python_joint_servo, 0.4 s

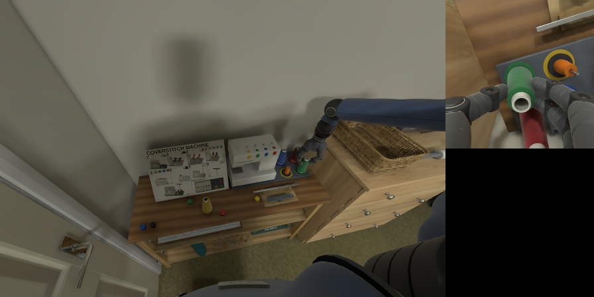R joints 93 72 -118 94 -64 -1 43, 657 -646 117, 2 1 -100, 37 93 2, 31, tips 0 -28 176, 15 25 178, -15 27 178. Torso joints 823. Base. Camera 135 -28 881, 69 -15 -71, -22 -98 -1
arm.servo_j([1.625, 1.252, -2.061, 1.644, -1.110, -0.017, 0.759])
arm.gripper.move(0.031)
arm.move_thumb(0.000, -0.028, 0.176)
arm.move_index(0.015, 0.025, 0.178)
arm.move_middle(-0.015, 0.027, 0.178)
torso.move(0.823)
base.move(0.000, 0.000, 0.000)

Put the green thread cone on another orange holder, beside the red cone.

arm.servo_j([1.625, 1.253, -2.060, 1.645, -1.109, -0.018, 0.759])
arm.gripper.move(0.038)
arm.move_thumb(0.000, -0.032, 0.176)
arm.move_index(0.015, 0.029, 0.178)
arm.move_middle(-0.015, 0.031, 0.178)
